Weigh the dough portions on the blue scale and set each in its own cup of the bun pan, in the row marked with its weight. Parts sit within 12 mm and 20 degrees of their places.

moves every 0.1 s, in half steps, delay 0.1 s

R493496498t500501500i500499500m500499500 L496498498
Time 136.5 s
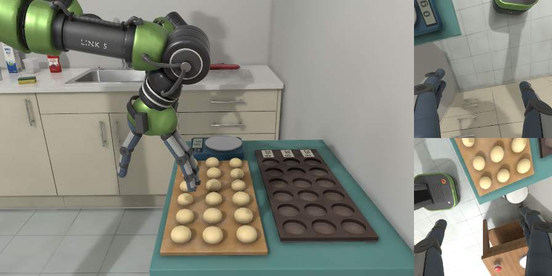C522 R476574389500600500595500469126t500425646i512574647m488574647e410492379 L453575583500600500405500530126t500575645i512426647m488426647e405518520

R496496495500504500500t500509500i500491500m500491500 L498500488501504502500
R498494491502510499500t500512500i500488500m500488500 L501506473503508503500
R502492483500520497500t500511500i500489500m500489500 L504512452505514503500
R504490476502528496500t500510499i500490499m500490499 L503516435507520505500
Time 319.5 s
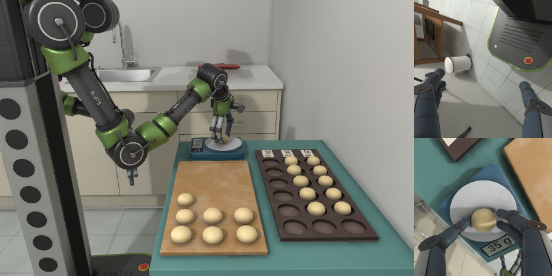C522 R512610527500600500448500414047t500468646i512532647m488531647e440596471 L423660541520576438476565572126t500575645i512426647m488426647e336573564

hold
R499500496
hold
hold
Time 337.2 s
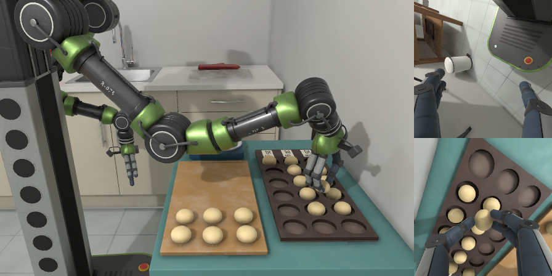C522 R573605428499600500417500444025t500478645i512521646m488521646e478573437 L423660541520576438476565572126t500575645i512426647m488426647e336573564

R549514418499510498500
R540526433499510498500
R529538450
R519548466499504498500
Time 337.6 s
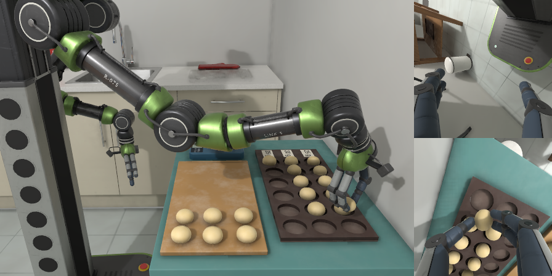C522 R581609415499600500414499449025t500478645i512521646m488521646e484565432 L423660541520576438476565572126t500575645i512426647m488426647e336573564

R510546481
R504538492
R502522499
hold
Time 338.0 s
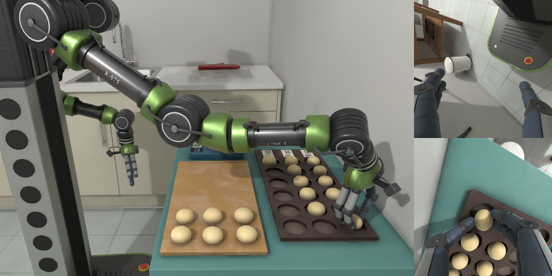C522 R583617412499600500413499450025t500478645i512521646m488521646e486561429 L423660541520576438476565572126t500575645i512426647m488426647e336573564

hold
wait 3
R497496503
hold
hold
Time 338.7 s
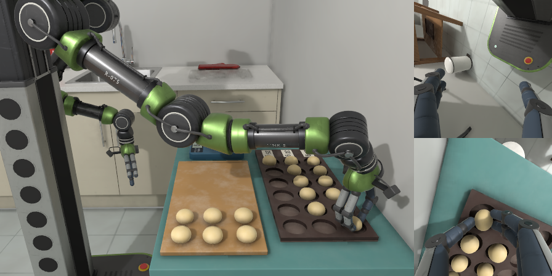C522 R583618412500600500413500450025t500478645i512521646m488521646e486561430 L423660541520576438476565572126t500575645i512426647m488426647e336573564

R497498503
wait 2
R498496501
Rt500503499i500497499m500496499
R498494501t500501500i500499500m500499500
R498494501t500498500i500502500m500502500
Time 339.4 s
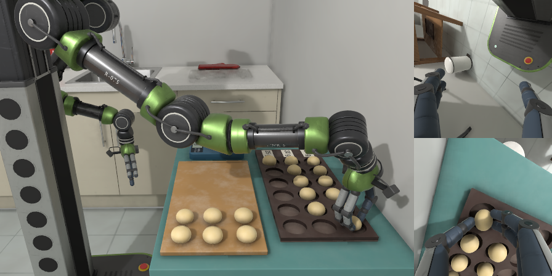C522 R583618412500600500413500450026t500478645i512521646m488521646e486562430 L423660541520576438476565572126t500575645i512426647m488426647e336573564

R498494501t500497500i500503500m500503500
R497486500t500496500i500504500m500504500
R496472501t500492500i500508500m500508500
R488458502t500486500i500515500m500515500
